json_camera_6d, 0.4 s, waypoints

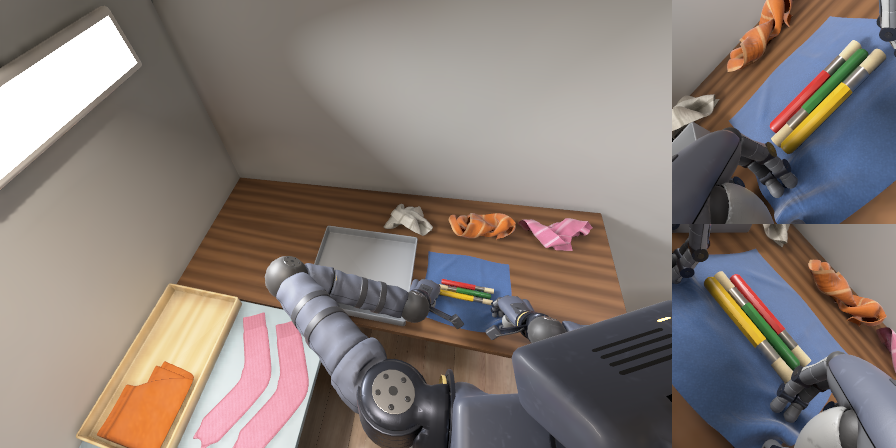R 464 273 932, 13 60 79, -2 -79 61, 23, tips 15 29 124, 24 68 125, 6 67 125, -10 40 65, -21 39 58. L 275 242 988, 14 60 79, -48 74 -48, 27, tips 15 -26 124, 24 -68 126, 6 -68 125, -10 -40 66, -22 -40 59. Base. Camera 972, -14 -61 -78
{"right": {"position": [0.464, 0.273, 0.932], "rotation": [-0.991, 0.097, 0.091, -0.021, -0.792, 0.611], "gripper": 0.023, "thumb": [0.015, 0.029, 0.124], "index": [0.024, 0.068, 0.125], "middle": [0.006, 0.067, 0.125], "ring": [-0.010, 0.040, 0.065], "little": [-0.021, 0.039, 0.058]}, "left": {"position": [0.275, 0.242, 0.988], "rotation": [0.868, 0.309, -0.389, -0.478, 0.737, -0.479], "gripper": 0.027, "thumb": [0.015, -0.026, 0.124], "index": [0.024, -0.068, 0.126], "middle": [0.006, -0.068, 0.125], "ring": [-0.010, -0.040, 0.066], "little": [-0.022, -0.040, 0.059]}, "base": [0.000, 0.000, 0.000]}

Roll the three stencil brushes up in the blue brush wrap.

{"right": {"position": [0.464, 0.276, 0.938], "rotation": [-0.991, 0.098, 0.095, -0.019, -0.788, 0.616], "gripper": 0.002, "thumb": [0.016, 0.043, 0.120], "index": [0.022, 0.061, 0.123], "middle": [0.006, 0.060, 0.123], "ring": [-0.010, 0.040, 0.060], "little": [-0.020, 0.040, 0.055]}, "left": {"position": [0.276, 0.244, 0.992], "rotation": [0.868, 0.309, -0.389, -0.477, 0.734, -0.483], "gripper": 0.005, "thumb": [0.016, -0.045, 0.119], "index": [0.023, -0.060, 0.123], "middle": [0.006, -0.059, 0.122], "ring": [-0.010, -0.040, 0.063], "little": [-0.021, -0.039, 0.057]}, "base": [0.000, 0.000, 0.000]}
